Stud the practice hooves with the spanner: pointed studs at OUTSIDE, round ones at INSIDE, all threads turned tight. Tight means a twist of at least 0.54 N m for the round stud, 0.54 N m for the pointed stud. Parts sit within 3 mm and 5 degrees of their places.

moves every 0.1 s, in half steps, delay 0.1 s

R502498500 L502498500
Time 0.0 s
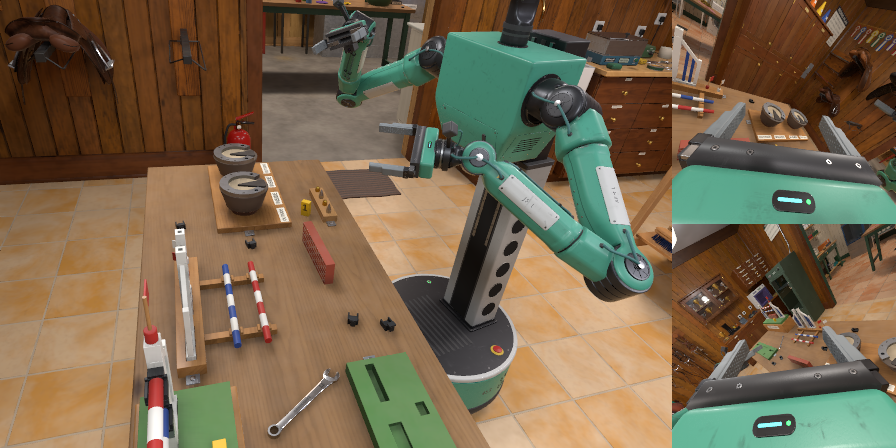C533 R501570573462507408417542537110e526635685 L528603486404507526521460589110e655639433

B501496500
B505486500
B511473500
B515461500
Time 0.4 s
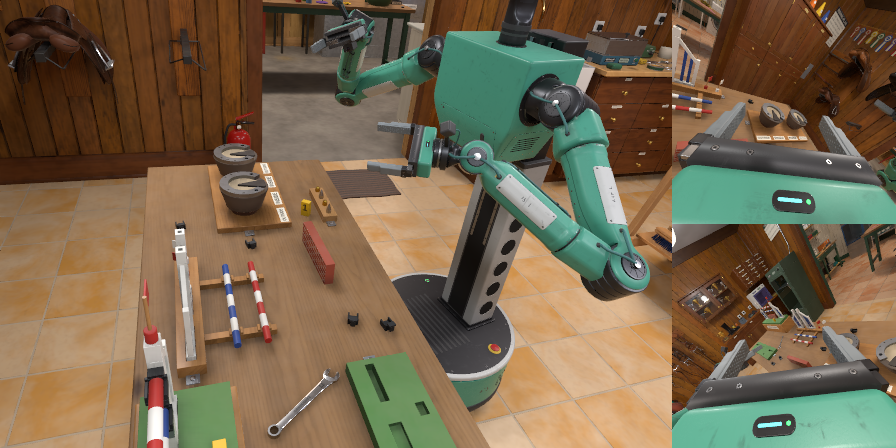C533 R499569574462507408417542537110e524635687 L526603488404507526521460589110e653639435

B518452500
R499500508 B520447500
B521446500
B519449500
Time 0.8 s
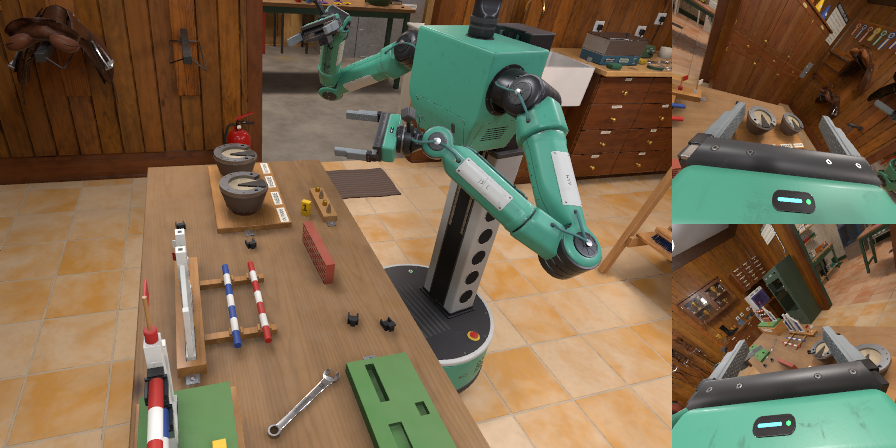C533 R478570594462507408417542537110e503635706 L504603507404508526521460589110e632639454

B517455500
L506498499 B513465500
B509477500
B504490500
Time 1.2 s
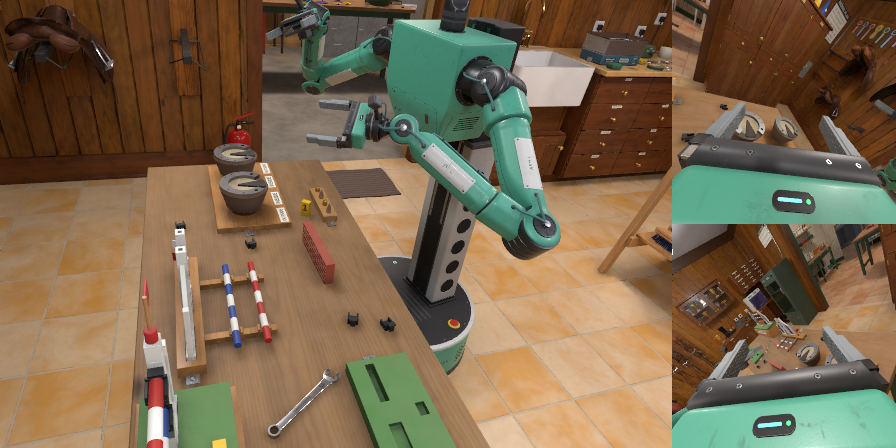C533 R465570605462507408418543537110e492635716 L492603518404508526521460589110e621639464

hold
hold
hold
hold
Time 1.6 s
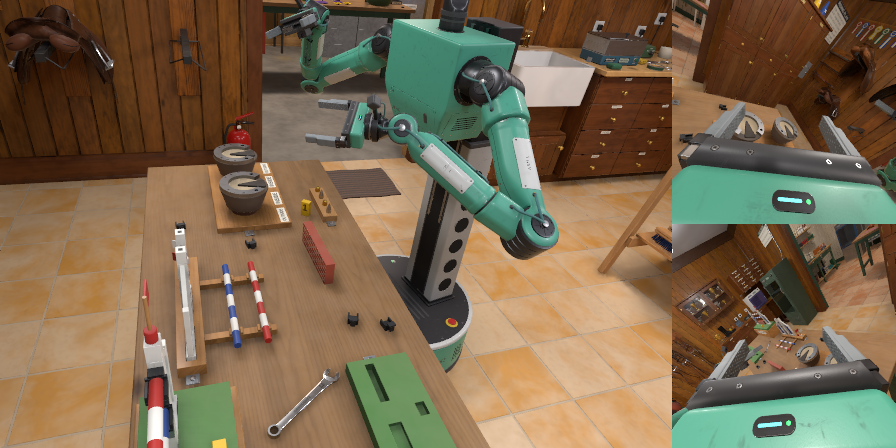C533 R466569604462507408417542537110e489634718 L493603518404507526521460589110e620639465

hold
hold
hold
R496514516508502499500 L505516509497492490460
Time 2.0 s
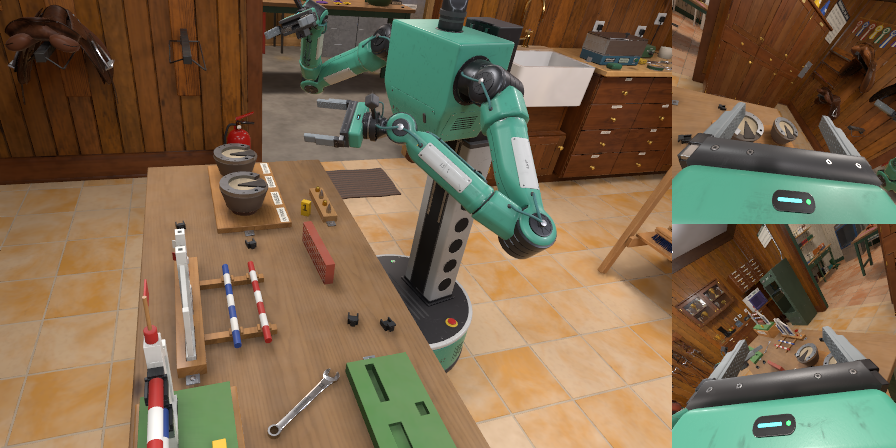C533 R465570605462507408417542537110e490635718 L492603519404508526521460589110e619639465

R488534537519504496500 L504534519496482477460
R477552560531508493500 L505542527496474467460
R470568573541512490500 L507548529494468461460
R470570575545512491500 L509550525499464458462e391534536
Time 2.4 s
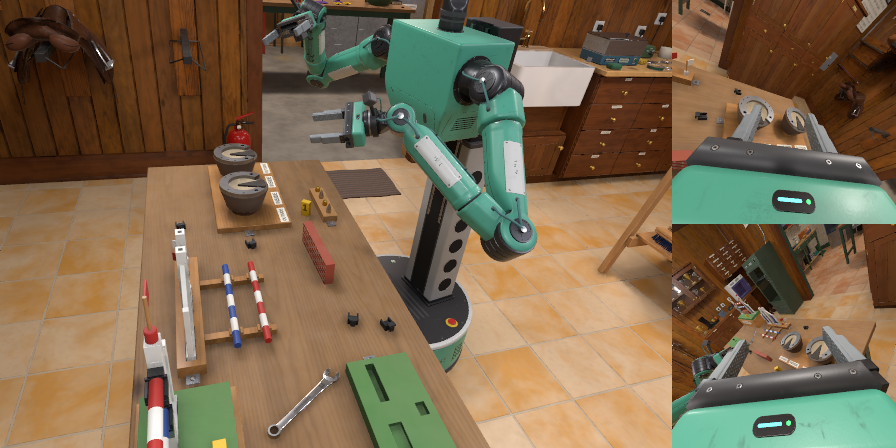C533 R460581617458529414422537551110e498629730 L493613524405531508495462592045e605647471

R474566572547512491500 L510550521501464456500e385524540
R474564572547512489500 L512550521503466456500e385514542
R474562572547512489500 L514548520507466456500e392508544
R473564576547514491500 L516548520509466457500e400508551
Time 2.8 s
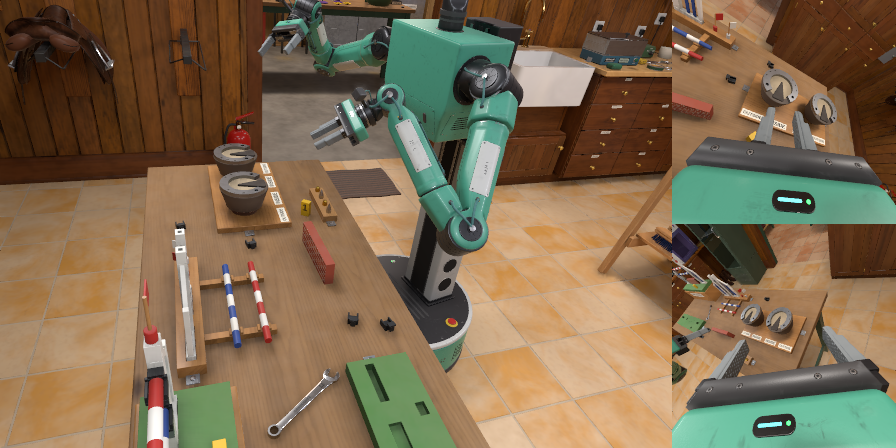C533 R454596633455560434430521568110e503619739 L495624529421560486460467585027e581651480

R477562576545514491500 L516546522511466457500e412486532
R481552566537510492500 L513544524515468459500e427422472
R484542553531508493500 L514542520516470462500e441376433
R488532537523506496500 L517544514518468464500e454388447
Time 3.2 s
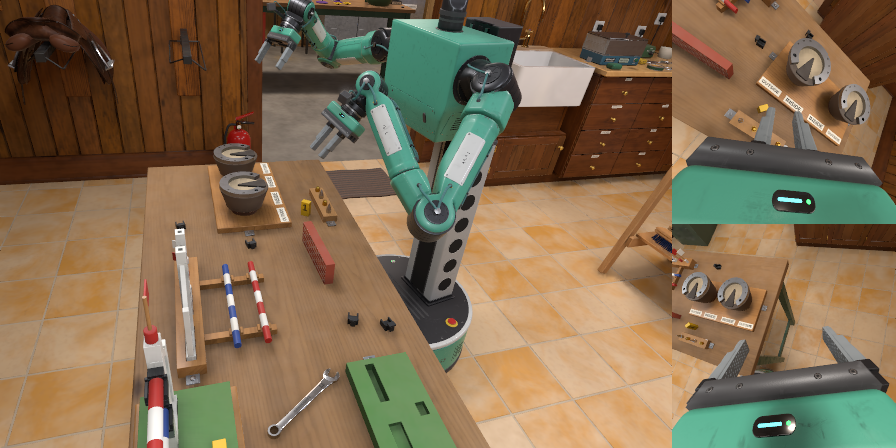C533 R448609648455579458436504577110e506613743 L497634534448582476432477569027e565636477

R493520527514504498500 L518546518522466462500e462424476
R498510518 L516548522526468463500e473452491
L515548524528468465500e483466494
L515552524530466469500e493472491
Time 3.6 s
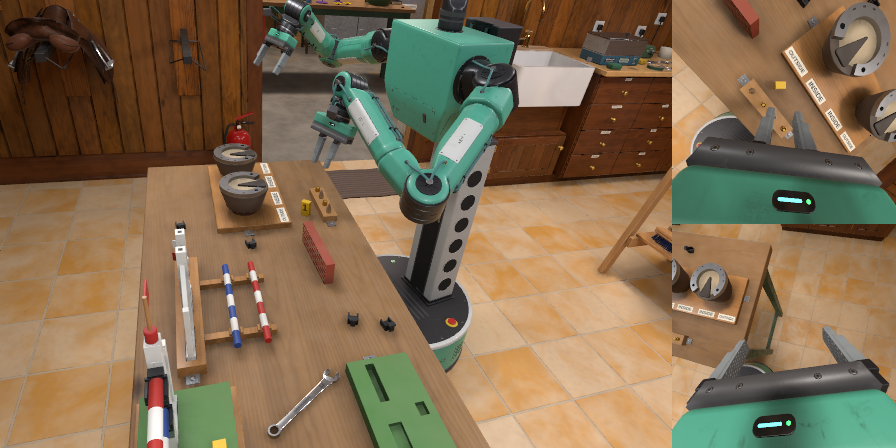C533 R447612652455582464438500578110e507614743 L500645538479596482412489545027e558624474

L514554522531468471500e501474488
L510552517527474477500e506480487
L507546513518482486500e507488489
L505534507511492493500e505492494
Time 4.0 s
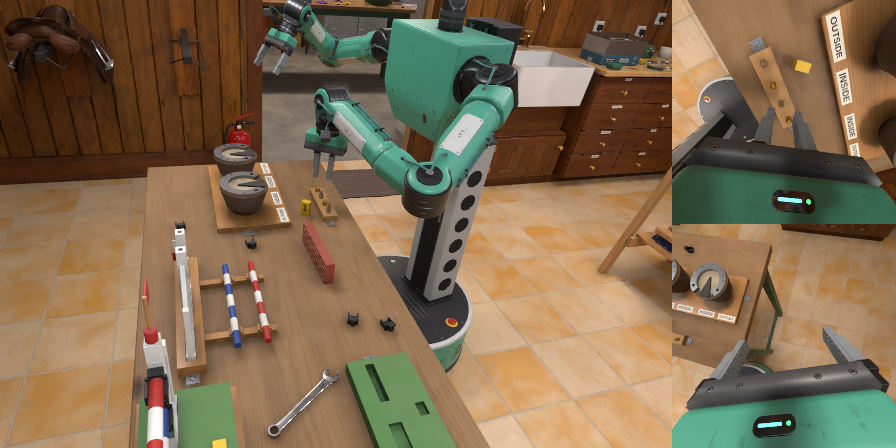C533 R447612652455582464438500578110e507614743 L502657542499600498403499525027e559619471

L504520502504498498500e503490494
L502508498e500492496
L502502498
hold
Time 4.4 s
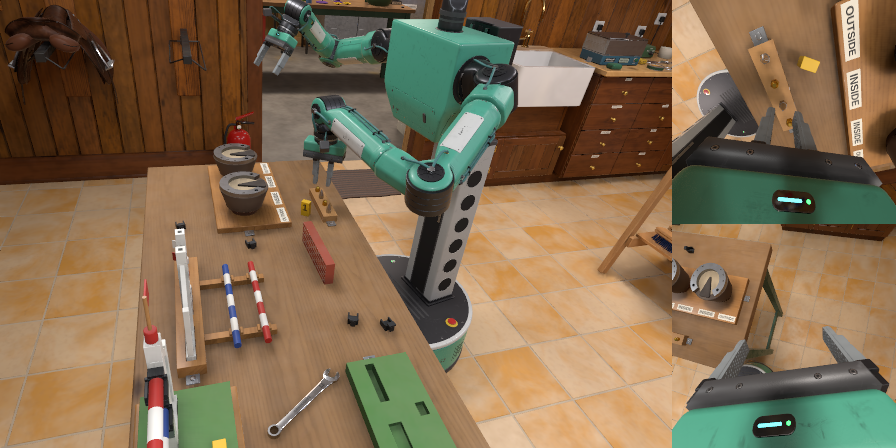C533 R447612652455582464438500578110e507614743 L502660543500600500403500524027e559618470

L502500500
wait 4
R504498498
R506496499 L504498498
hold
hold
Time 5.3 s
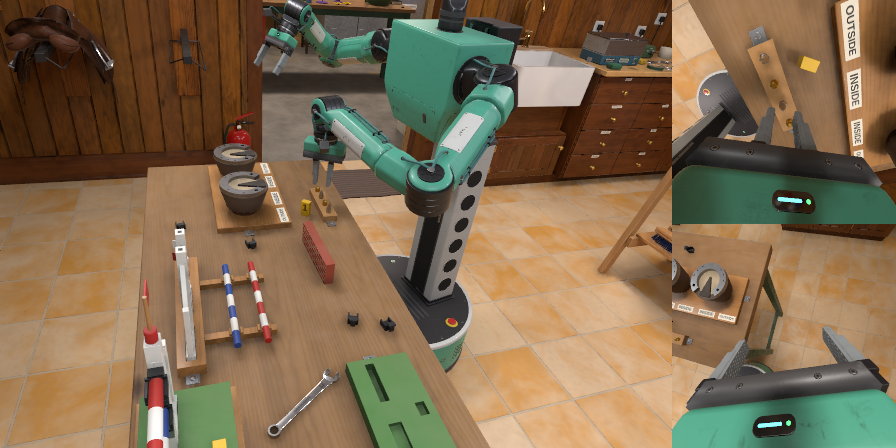C533 R447612652455582464438500578110e507614743 L502660543500600500403500524027e559618470

hold
L506514501
L508530503
L506538501
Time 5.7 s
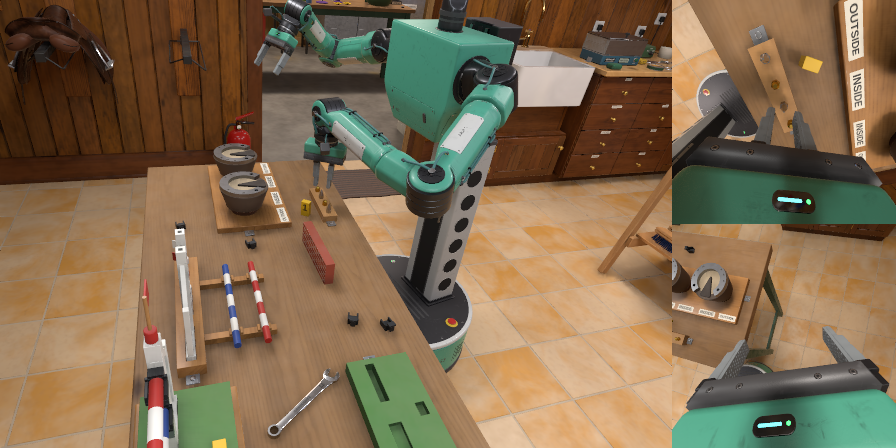C533 R447612652455582464438500578110e507614743 L503664543500600500403500524027e560620470

L504538498
L502530500
L502518500
hold
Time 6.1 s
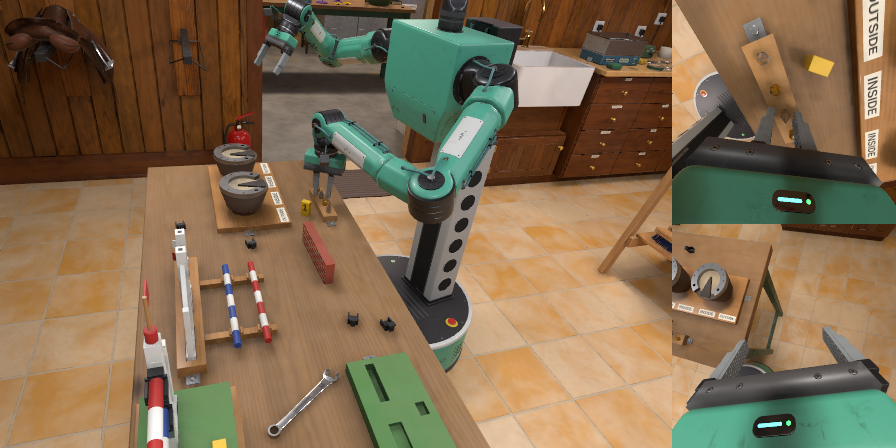C533 R447612652455582464438500578110e507614743 L503670543500600500403500524027e562623471

hold
L502498500500500500473
hold
hold
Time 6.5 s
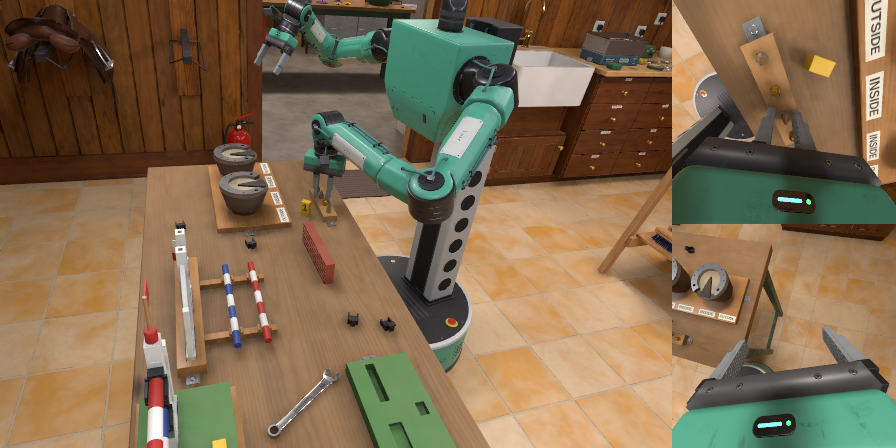C533 R447612652455582464438500578110e507614743 L503671543500600500403500524013e561623471

L504500498
hold
hold
L502480498
L500458500
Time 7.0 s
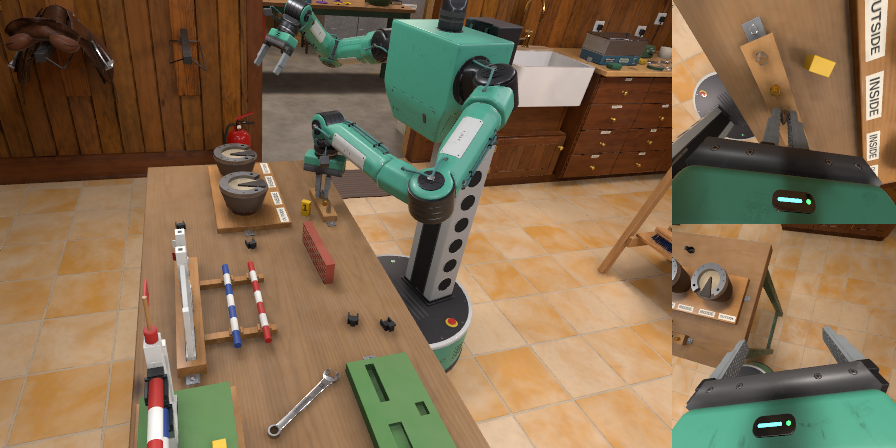C533 R447612652455582464438500578110e507614743 L503669543500600500403500524012e561622471

L489436507
L472422517
L448424532e433438525
L427432544e419430539
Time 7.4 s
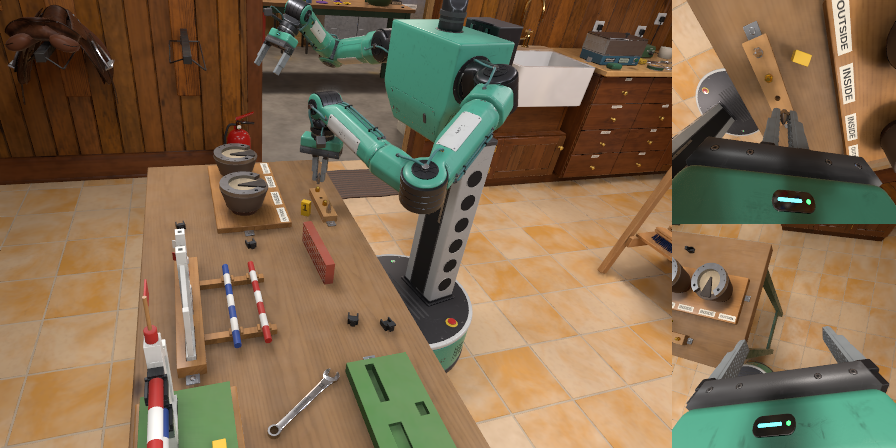C533 R448611652455582464438500578110e507614743 L496654547500600500403500524012e552613474

L414442549e419452555
L412454553e422468568
L407460554e428470572
L405466554502500502500e431470579
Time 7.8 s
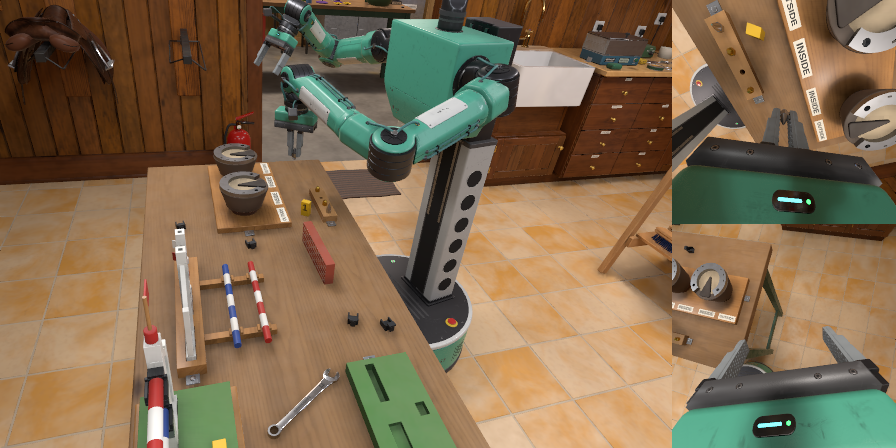C533 R447612652455582464438500578110e507614743 L476643559501600500403501524012e534604488

L405472554
L403480556
L401492555
L405502554500500502500
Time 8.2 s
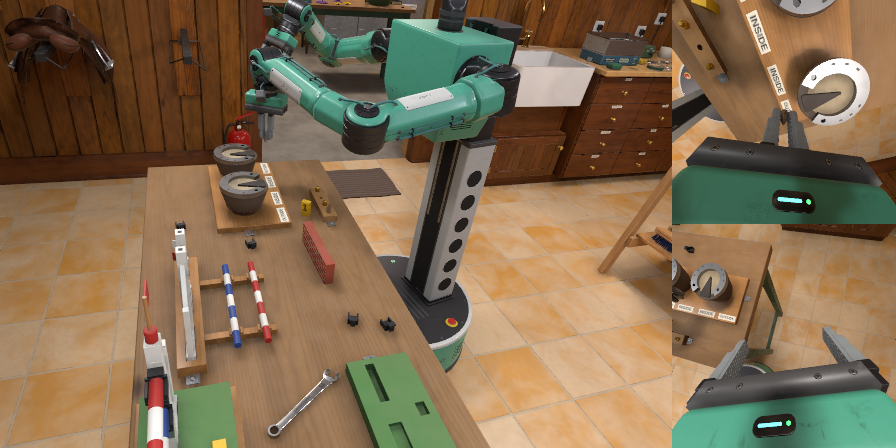C533 R447612652455582464438500578110e507614743 L454639571501600500403501524012e521598508

L425514544
L446522530
L470520515
L490516503
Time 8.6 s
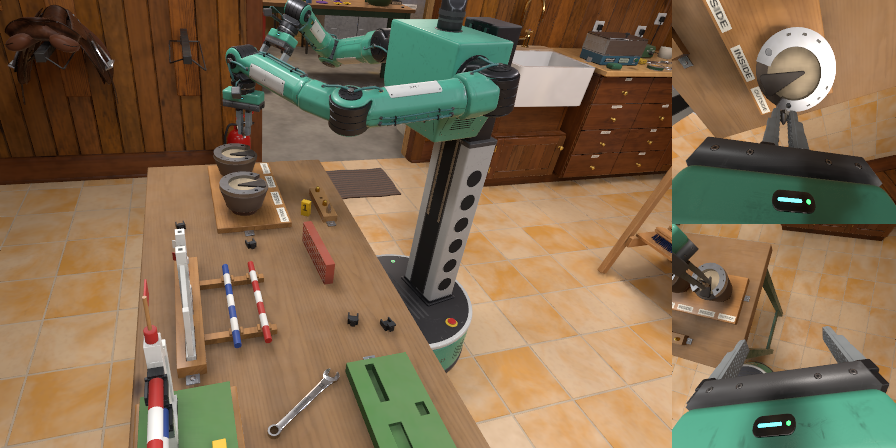C533 R447612652455582464438500578110e507614743 L440643579500600500403500524012e515597523

L500510498
L502504498
hold
hold
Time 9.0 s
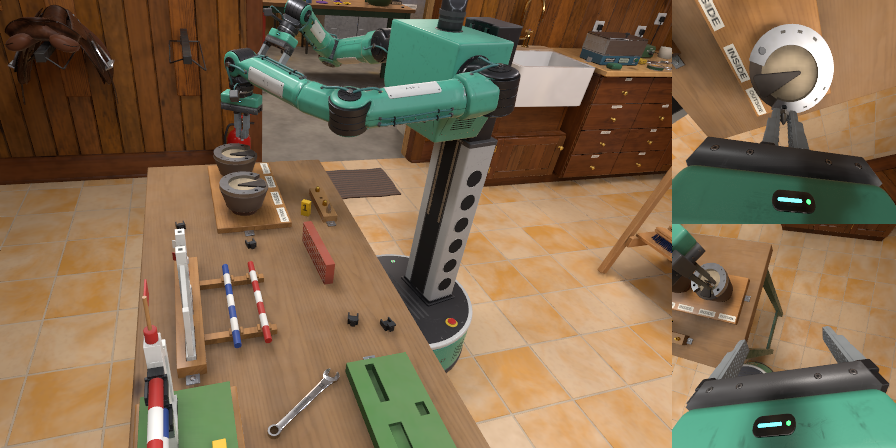C533 R448612652455582464438500578110e507614743 L440645579500600500403500524012e515598524

hold
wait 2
L504502500
L504506500
L504508500
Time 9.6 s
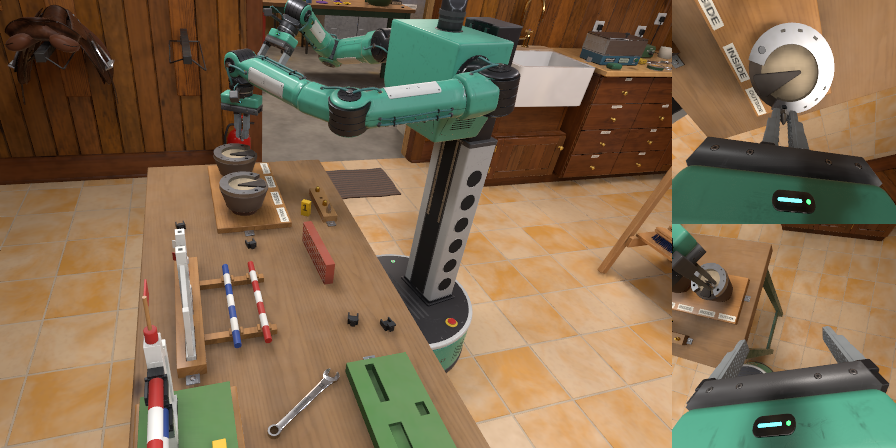C533 R447612652455582464438500578110e507614743 L440646579500600500403500524012e515598524

L502508498
L502508498
L502508500
L504508500
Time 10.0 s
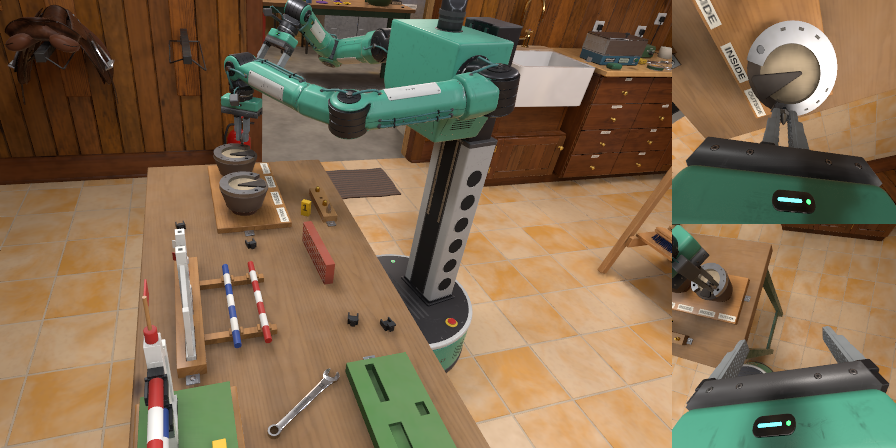C533 R447612652455582464438500578110e507614743 L440648579500600500403500524012e515599524

L504506498
L502506498
L504508498
L504498498
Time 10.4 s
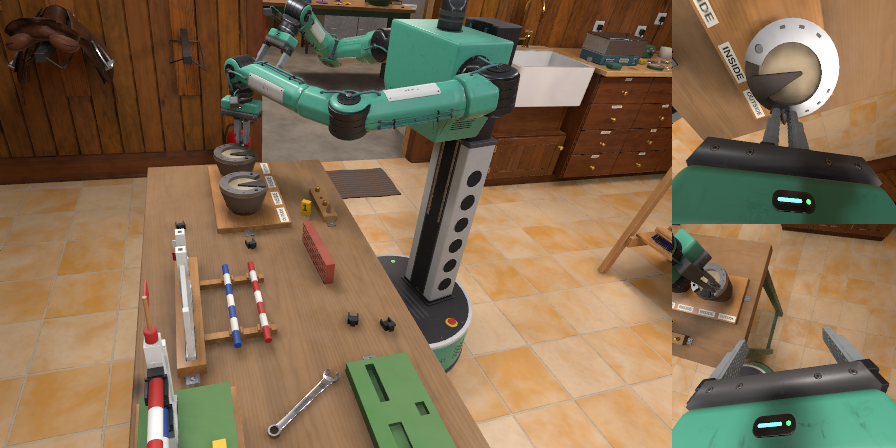C533 R448611652455582464438500578110e507614743 L440649579499600500403499524012e516600524

hold
hold
hold
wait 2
L504498498500500498500
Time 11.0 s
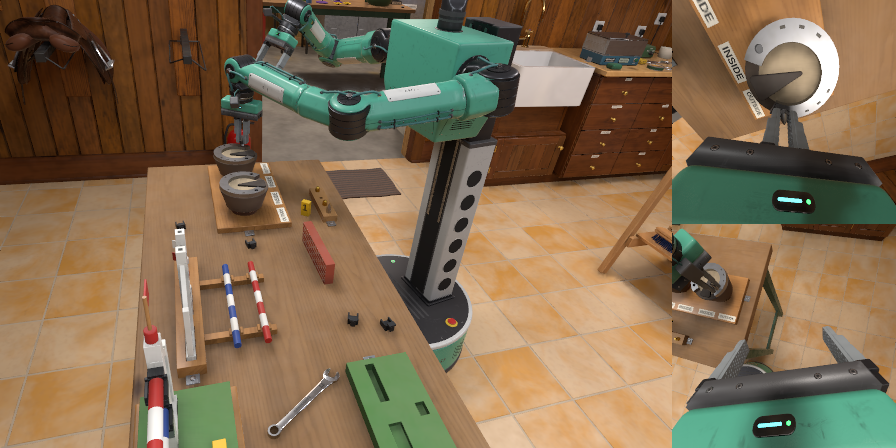C533 R447612652455582464438500578110e507614743 L440649579500600500403500524012e516600524

L504500498500508498500
L504500498500546498500
L504500498500586500500
L504500498500606500500
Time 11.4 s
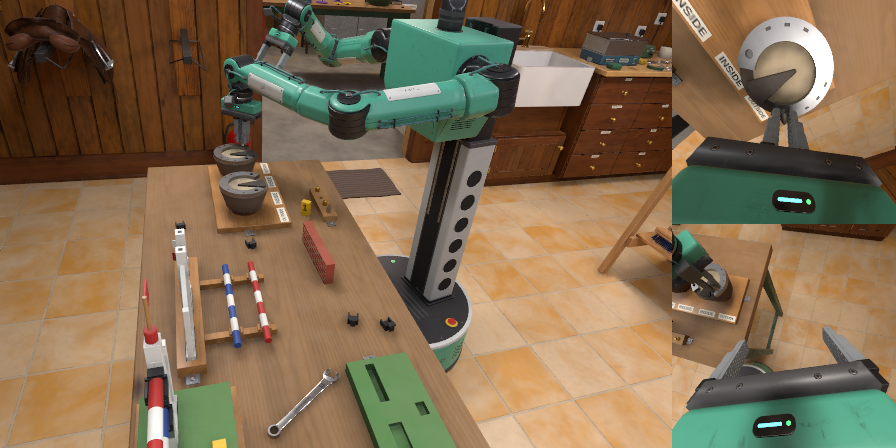C533 R448612652455582464438500578110e507614743 L440649579500600500417500555012e515600524

L504500498500610500500
L504500498500608500500e498484502
L504500496500608500500
L504498496500610500500
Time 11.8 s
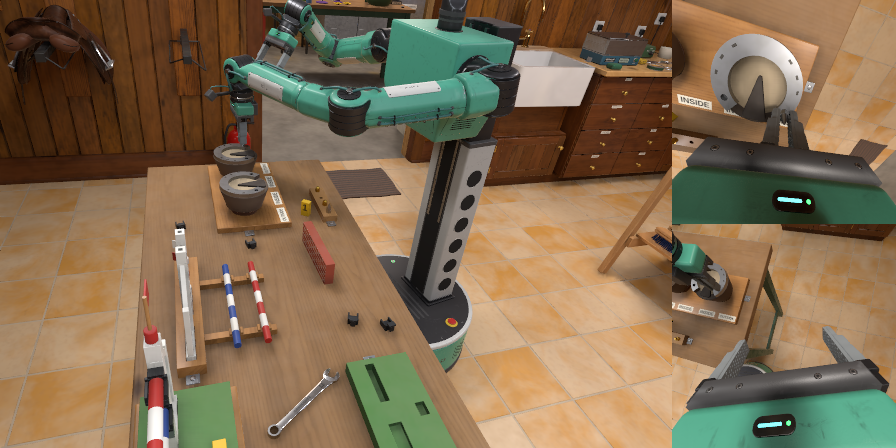C533 R447612652455582464438500578110e507614743 L440649579501600500485500599012e515597524

L504496496500606500500
L504494496500578500500
L504494498500548500500
L504494498500524500500
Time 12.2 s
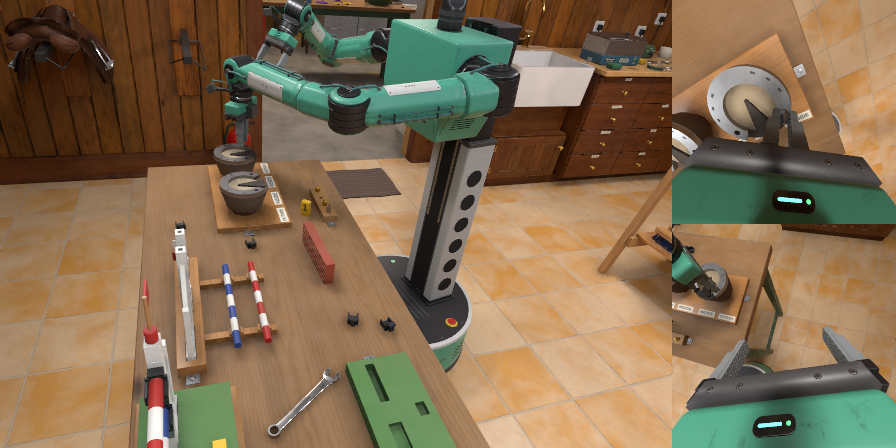C533 R447612652455582464438500578110e507614743 L440649579501600500543500590012e515597524

hold
hold
L504494498500500500510
L504494498500498500509
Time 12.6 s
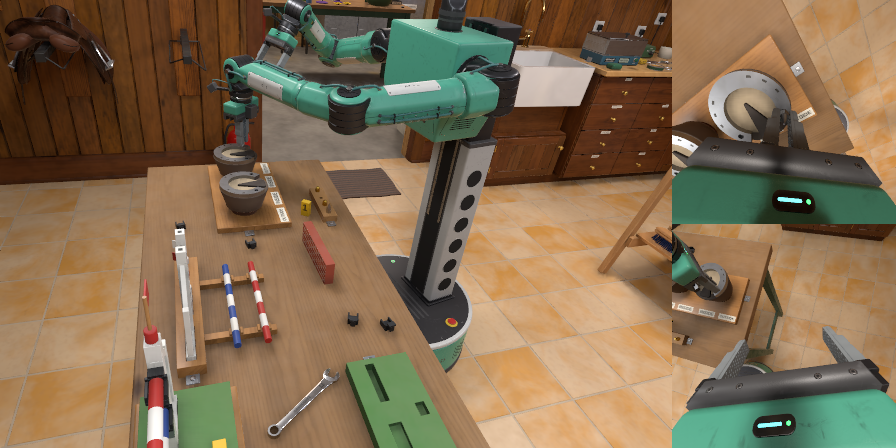C533 R447612652455582464438500578110e507614743 L440649579501600500546500589013e515597524

L504494498500496500500
L502498500500486500500
L502500500500448500500
L502498500500410500500e499502506
